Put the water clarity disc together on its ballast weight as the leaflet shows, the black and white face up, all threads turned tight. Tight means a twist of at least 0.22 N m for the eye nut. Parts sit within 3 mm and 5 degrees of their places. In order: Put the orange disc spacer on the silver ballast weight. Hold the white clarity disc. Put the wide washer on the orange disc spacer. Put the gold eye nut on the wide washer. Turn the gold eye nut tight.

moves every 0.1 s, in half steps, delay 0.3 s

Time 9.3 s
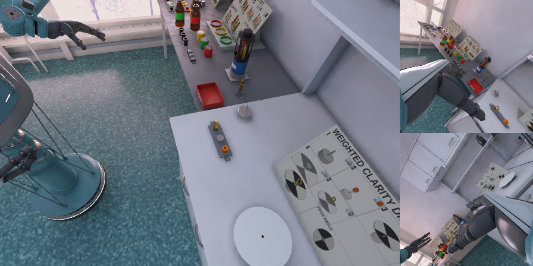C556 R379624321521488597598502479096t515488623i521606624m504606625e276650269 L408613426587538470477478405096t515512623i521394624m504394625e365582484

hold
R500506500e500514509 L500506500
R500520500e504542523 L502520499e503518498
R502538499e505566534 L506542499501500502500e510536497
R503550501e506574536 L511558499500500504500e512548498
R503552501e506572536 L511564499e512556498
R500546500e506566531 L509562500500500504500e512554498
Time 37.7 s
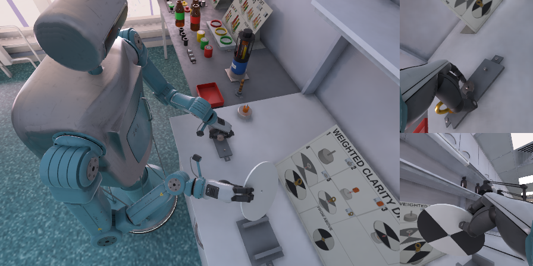C556 R545654307592537513537433436000t515538622i521551625m505551624e434687285 L533700382500600500400500494017t517476607i517433608m506455563e467683432

R513512610579492513500e568486535 L485452515500500516500e537480500
R514516607576488517500m501486491e568482528 L471458526500500516500e523486512
R517518605575484520500e549484539 L457466533499502514500e542460571
R521522603574480525500m501488493e540484542 L448472543499500514500e555430616
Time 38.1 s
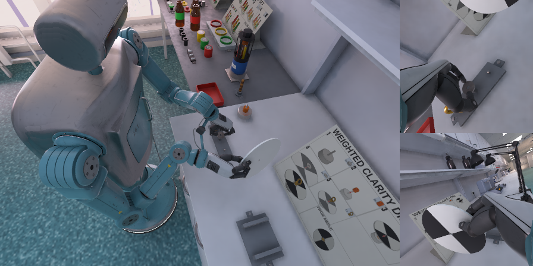C556 R546655331590528533539481410000t516537622i521550625m505550623e447687298 L532693382494600500400494494017t517476607i517433608m506455563e473679432

R524524604569478530500t505530486i497475484m501490494e546480525 L444478552499498514500t499495498e545420617
R524526601567476534500e555474508 L443480550499498514500e523432595
R528526599564472537500e557470500 L449480540501500513500e509448569
R531528600562468541500t505532485i497476485m498487492e562464493 L464486529500500512500e502464545
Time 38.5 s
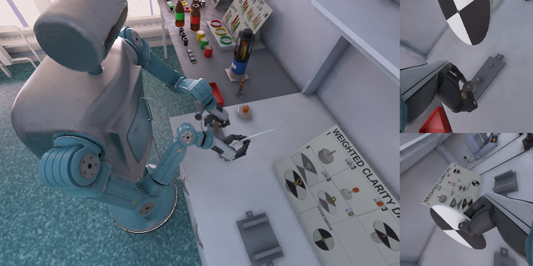C556 R550658354582517554546536419000t516535623i521549625m504548622e458683306 L524686389485599499401485495017t517476607i517433608m506455563e481671445

R532528599558466543500e566458491 L476492518e499478528
R533528596554464548500e570450493
R533526592551464550500e572440498
R531522584544466546500i497477486m500488493e572432501
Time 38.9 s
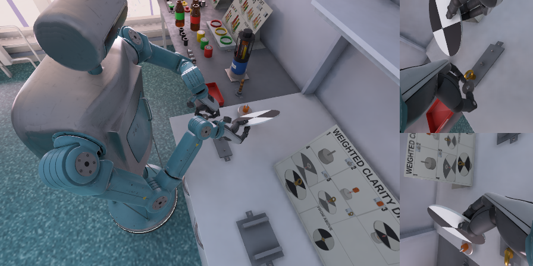C556 R555664377566507574542578455000t516535623i521548624m507549623e470677308 L514682397477597499403477494017t517476607i517433608m506455563e484660461

R526516568535470538500e562434509
R521508546526480527500m500489494e545448511
R514504524516488516500m502491495e525466509
R508500509e512484505
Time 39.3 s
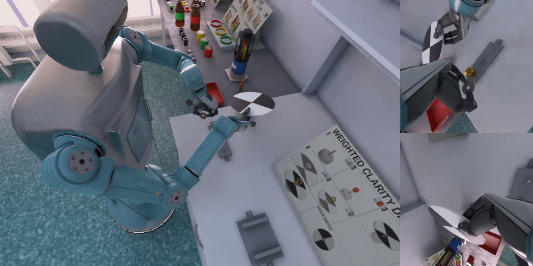C556 R560670398545497589517598494000t516535623i521548624m505549623e485665308 L512681398476597499403475494017t517476607i517433608m506455563e484659462

R503498501503498501500m499488492e503496501
Rm497486491e499500498
hold
Rm500490494
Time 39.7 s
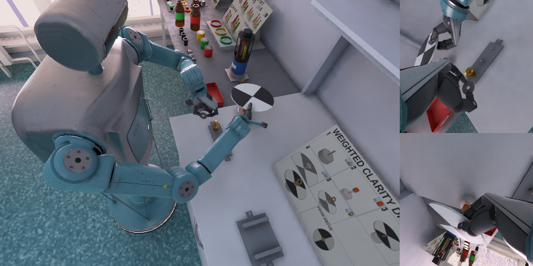C556 R563671405536492593503600507000t516535623i521548624m508550623e492657310 L512681398475597499403475494017t517476607i517433608m506455563e484659462

R500508500
R498518501e500502496
R494532501m498487492e500502491
R495544498502500499500e498504492
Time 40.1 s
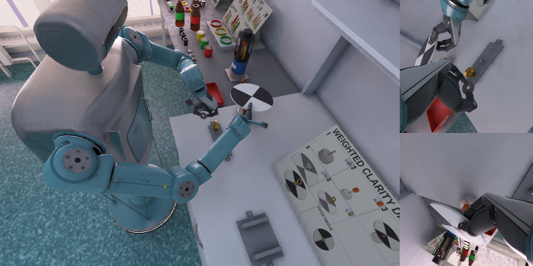C556 R563671405536492593503600508000t516535623i521549624m506549623e492657310 L512681398475597499403475494017t517476607i517433608m506455563e484659462

R493550499e499504494
R496546500t505533484m500491494e500500496
R497534499e501498497 L505500504
R499528498 L511500508e502486512
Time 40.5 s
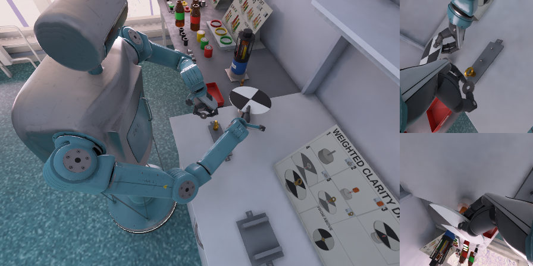C556 R562677405536491593503600508000t516535623i521549624m505549623e491657309 L512681398475597499403475494017t517476607i517433608m506455563e484659462

R500524500e501500502 L524504514e506474524
R498526501497500502500e504496503 L536506519e508464530
R500524500493500504500e506490503 L550506527499500498500e503460535
R500522500490500503500e510486506 L560504533498500497500e497466531
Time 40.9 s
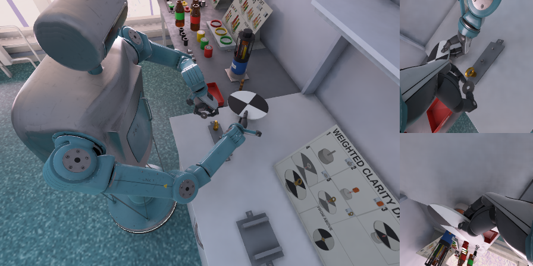C556 R562685405536491593504600508000t516535623i521549624m505549623e491657309 L513681399475597499403475495017t517476607i517433608m506455563e484658463

R499516498490500503500e511484503 L565502539498498492500
R501510497491500505500t505530486i497475485m500489494e508486502 L571500541498496488500
R502504499495500503500e506490503 L574500541496494484500
L575498543496494484500
